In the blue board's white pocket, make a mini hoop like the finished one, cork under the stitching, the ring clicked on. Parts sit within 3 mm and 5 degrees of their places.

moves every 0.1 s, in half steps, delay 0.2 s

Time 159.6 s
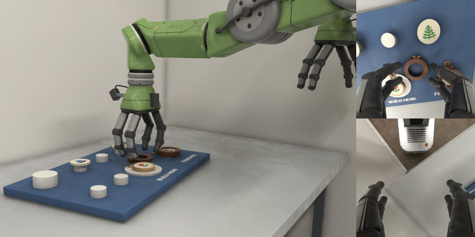C510 R590517477500600500408500461126t518426647i518574647m482574647r482426647e648479432 L478558469500600500558500581058t518537646i518463646m482463647r482537646e535485417

L501506498t500492500i500508500m500508500r500492500
L501512498t500488500i500512500m500512500r500488500
L503510499t500488500i500512500m500512500r500488500
Lt500498500i500503500m500503500r500497500
Lt500496499i500507498m500508498r500493498
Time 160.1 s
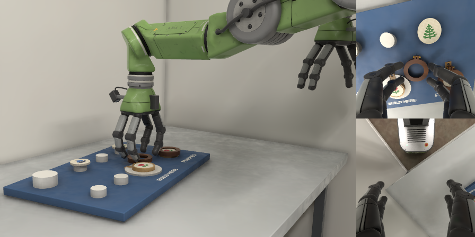C510 R590517477500600500408500461126t518426647i518574647m482574647r482426647e648479432 L478559469500600500558500581045t518530646i518469646m482469647r482531646e535485417

Lm500508497r500493498
Lt500494499i500508498m500509498r500492498
Lt500495499i500507499m500509498r500492498
Lt500495499i500508498m500509498r500490498
Lt500495499i500509498m500510498r500489498
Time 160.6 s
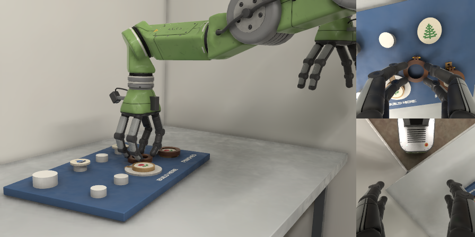C510 R590517476500600500408500461126t518426647i518574647m482574647r482426647e648479432 L478559469500600500558500581032t518523646i518476645m482476646r482525646e535485417

L503500499t500494498i500511497m500511497r500488497
L504488495500496500500r500487497
L504476489500492500500
L508470467500488500500
L512474443500484500500
L517484430500480500500
L518494428500480500500
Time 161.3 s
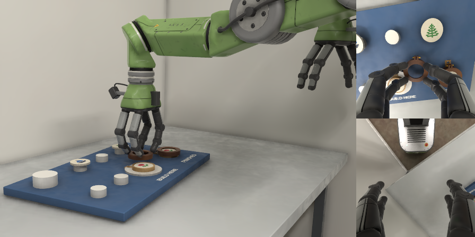C510 R590517477500600500408500461126t518426647i518574647m482574647r482426647e648479432 L479556466500600500554500584030t518522646i518476646m482477646r482525646e537485414

L514502443498484499500
L509506463498488499500
L504504482
hold
hold
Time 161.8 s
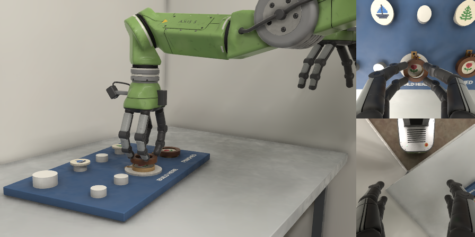C510 R590517476500600500408500461126t518426647i518574647m482574647r482426647e648479432 L482555451500600500541500591030t518522646i518476646m482477646r482525646e544487404

hold
L503500499
L503504499
L503506499
L501506498
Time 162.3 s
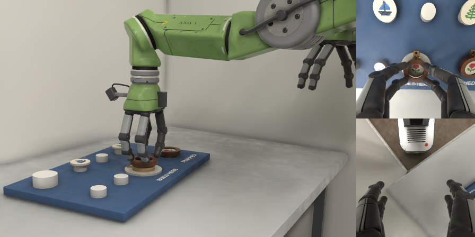C510 R590517476500600500408500461126t518426647i518574647m482574647r482426647e648479432 L482555450500600500540500592030t518522646i518476646m482477646r482525646e544487404

L500506500
L503506499
hold
hold
hold
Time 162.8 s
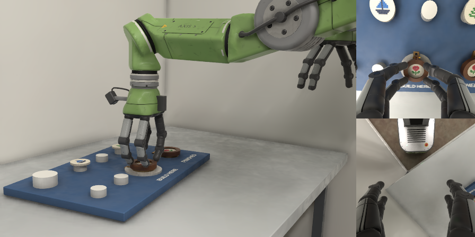C510 R590517477500600500408500461126t518426647i518574647m482574647r482426647e648479432 L482557450500600500540500592030t518522646i518476646m482477646r482525646e544488404

L503504499
L503510499
L503512499
L503516497
L505522498
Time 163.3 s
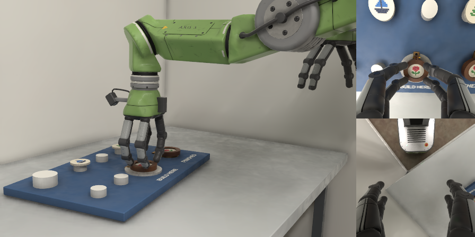C510 R590517476500600500408500461126t518426647i518574647m482574647r482426647e648479432 L482558450500600500540500592030t518522646i518476646m482477646r482525646e544488404

L505524498
L506524496
L504524495
hold
hold
L503518497t500497499i500508498m500509498r500491497
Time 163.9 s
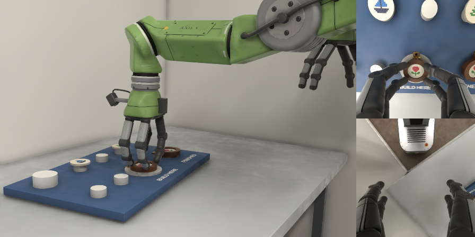C510 R590517476500600500408500461126t518426647i518574647m482574647r482426647e648479433 L482558450499600501540500592030t518522645i518476646m482476646r482525646e544488404

Re500498500 L503512497t500508501i500495500m500496500r500503500e503510499
L503506497t500521502i500481501m500481501r500518501
L503502499t500525501i500476501m500475501r500523501
L503496499t500524500i500478501m500477501r500525501
L503488499t500510500i500489500m500488500r500513500
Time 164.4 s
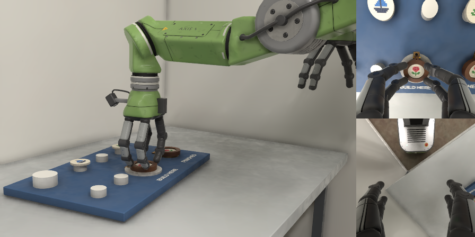C510 R590517477500600500408500461126t518426647i518574647m482574647r482426647e648479433 L482559450500600500540500592040t518529646i518472646m482473646r482527646e544489404

L503480499t500503500m500496500r500504500
L503470497t500498500
L502450494r500499500
L500434487
L499426478
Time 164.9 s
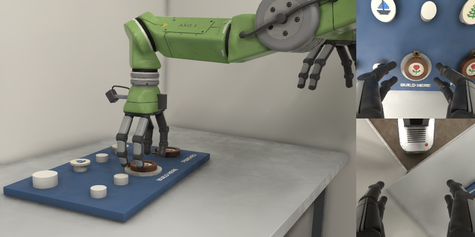C510 R590517476500600500408500461126t518426647i518574647m482574647r482426647e648479432 L482555450500600500540500592081t518549647i518452647m482452647r482549647e544488404

L502430471
L501446473
L502464477
L502482488
hold
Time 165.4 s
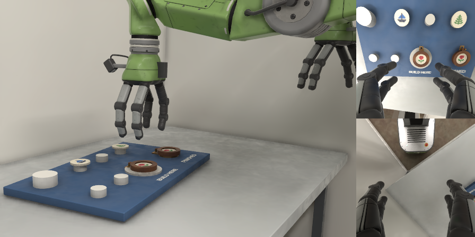C510 R590517476500600500408500461126t518426647i518574647m482574647r482426647e648479432 L482539445499600500540500592080t518548646i518452647m482452647r482549647e546482401

L501498498
hold
hold
hold
hold
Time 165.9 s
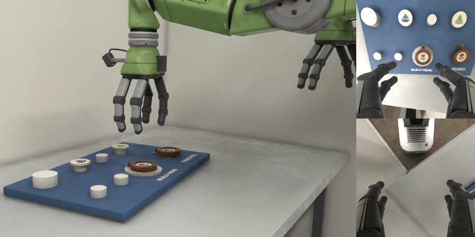C510 R590517477500600500408500461126t518426647i518574647m482574647r482426647e648479432 L482537443500600500540500592080t518548646i518452647m482452647r482549647e546481401

hold
hold
hold
hold
hold
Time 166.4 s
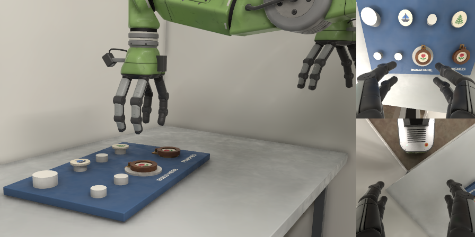C510 R590517477500600500408500461126t518426647i518574647m482574647r482426647e648479432 L482537443500600500540500592080t518548646i518452647m482452647r482549647e546481401

hold
hold
hold
hold
hold
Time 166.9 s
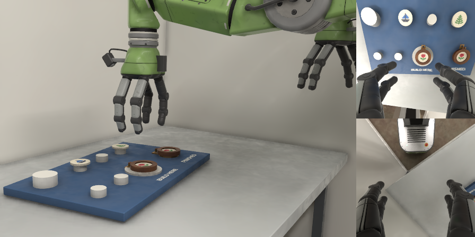C510 R590517477500600500408500461126t518426647i518574647m482574647r482426647e648479432 L482537443500600500540500592080t518548646i518452647m482452647r482549647e546481401

done
